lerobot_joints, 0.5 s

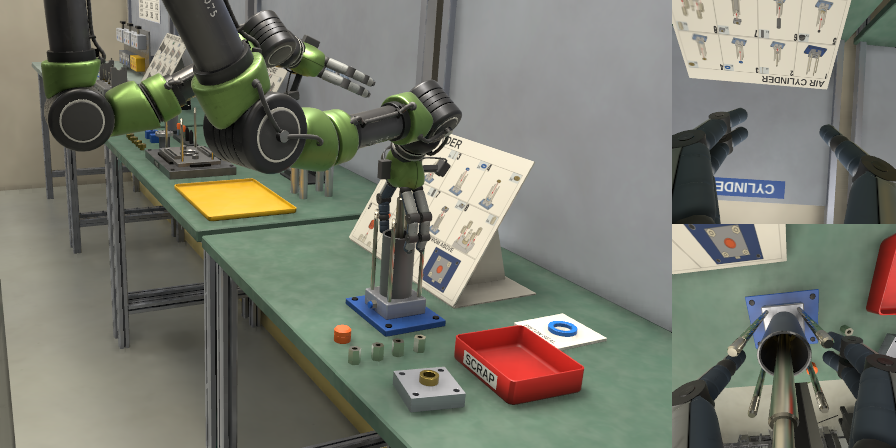R joints -18 22 73 38 -83 107, 579 7 151, 0 0 -100, 0 -100 0, 86, tips 0 -52 146, 12 51 147, -12 51 147. L joints -2 -5 122 -49 -62 -61, 617 278 373, 92 0 -40, 0 100 1, 80, tips 0 49 146, 12 -48 147, -12 -48 147. Torso joints 833. Base. Camera -93 -1102 569, 42 85 -30, 90 -43 4
{"right_j1.pos": -17.5, "right_j2.pos": 22.1, "right_j3.pos": 73.3, "right_j4.pos": 38.2, "right_j5.pos": -82.8, "right_j6.pos": 106.8, "right_grip.pos": 68, "right_thumb_x.pos": 0.0, "right_thumb_y.pos": -51.9, "right_thumb_z.pos": 145.8, "right_index_x.pos": 11.5, "right_index_y.pos": 51.2, "right_index_z.pos": 146.6, "right_middle_x.pos": -11.5, "right_middle_y.pos": 50.8, "right_middle_z.pos": 146.6, "left_j1.pos": -2.4, "left_j2.pos": -4.5, "left_j3.pos": 122.1, "left_j4.pos": -49.4, "left_j5.pos": -62.5, "left_j6.pos": -61.1, "left_grip.pos": 63, "left_thumb_x.pos": 0.0, "left_thumb_y.pos": 48.9, "left_thumb_z.pos": 145.8, "left_index_x.pos": 11.5, "left_index_y.pos": -47.8, "left_index_z.pos": 147.0, "left_middle_x.pos": -11.5, "left_middle_y.pos": -47.8, "left_middle_z.pos": 147.0, "t1.pos": 832.7, "forward.pos": 0.0, "left.pos": 0.0, "turn_left.pos": 0.0}

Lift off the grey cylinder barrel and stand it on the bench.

{"right_j1.pos": -17.6, "right_j2.pos": 21.9, "right_j3.pos": 73.5, "right_j4.pos": 38.1, "right_j5.pos": -82.8, "right_j6.pos": 106.9, "right_grip.pos": 37, "right_thumb_x.pos": 0.0, "right_thumb_y.pos": -30.7, "right_thumb_z.pos": 145.9, "right_index_x.pos": 11.5, "right_index_y.pos": 30.4, "right_index_z.pos": 146.6, "right_middle_x.pos": -11.5, "right_middle_y.pos": 30.0, "right_middle_z.pos": 146.6, "left_j1.pos": -2.4, "left_j2.pos": -4.5, "left_j3.pos": 122.1, "left_j4.pos": -49.4, "left_j5.pos": -62.5, "left_j6.pos": -61.1, "left_grip.pos": 63, "left_thumb_x.pos": 0.0, "left_thumb_y.pos": 49.0, "left_thumb_z.pos": 146.1, "left_index_x.pos": 11.5, "left_index_y.pos": -48.1, "left_index_z.pos": 147.0, "left_middle_x.pos": -11.5, "left_middle_y.pos": -48.1, "left_middle_z.pos": 147.0, "t1.pos": 832.7, "forward.pos": 0.1, "left.pos": 0.0, "turn_left.pos": 0.0}
